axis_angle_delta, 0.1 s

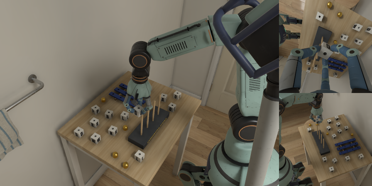R 370 111 209, 1 0 -100, 96 -27 1, 34, tips 0 -24 146, 22 12 146, -22 12 146. Base. Camera 101 727 880, 30 -69 -66, -91 -42 3

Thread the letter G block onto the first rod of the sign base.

position: -1.0 -1.2 -0.1; rotation: 0.00 0.00 1.00 6.5; gripper: 1.9; thumb: 0.0 0.2 -0.1; index: -0.5 -0.1 -0.1; middle: 0.5 -0.1 -0.1
